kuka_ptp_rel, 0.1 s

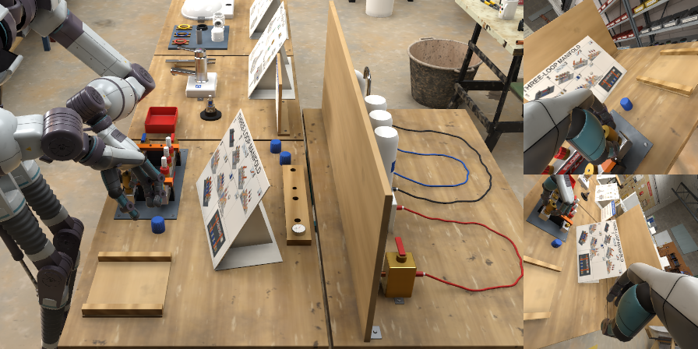R joints 107 107 -95 120 98 -47 -56, 490 -583 335, 37 -30 -88, 57 82 -3, 36, tips 21 30 153, 30 86 155, 5 87 155. L joints 51 17 -84 131 6 -102 70, 360 -155 111, 1 1 -100, -94 35 0, 23, tips 21 -36 153, 30 -79 155, 6 -79 155. Torso joints 543. Base. Camera 731 -1712 1185, 2 83 -56, 100 -2 1

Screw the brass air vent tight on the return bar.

R: PTP_REL {A1 0.00, A2 0.05, A3 -0.07, A4 -0.10, A5 0.15, A6 0.04, A7 -0.21}
R: GRIP(36.0)
L: PTP_REL {A1 3.18, A2 2.62, A3 -0.93, A4 -0.18, A5 6.30, A6 8.67, A7 -8.31}
L: GRIP(8.3)
